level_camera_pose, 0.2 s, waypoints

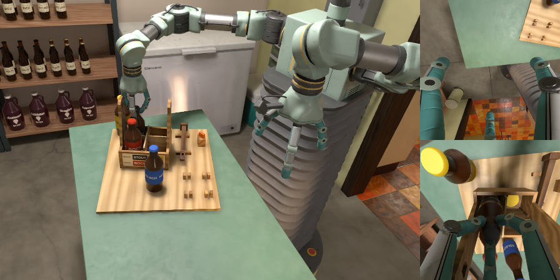R -215 674 1027, 1 100 0, 88 -1 -48, 21, tips 0 -16 146, 17 10 145, -17 10 145. L 212 449 579, 0 100 1, -71 0 70, 142, tips 0 82 147, 71 -41 147, -71 -41 147. Base. Camera 860, 5 61 79, 100 -8 0
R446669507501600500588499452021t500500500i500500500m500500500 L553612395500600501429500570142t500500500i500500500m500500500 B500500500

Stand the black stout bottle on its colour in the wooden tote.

R447670507500600500588499452007t500527483i468479475m533482474 L553612395500600501430500571142
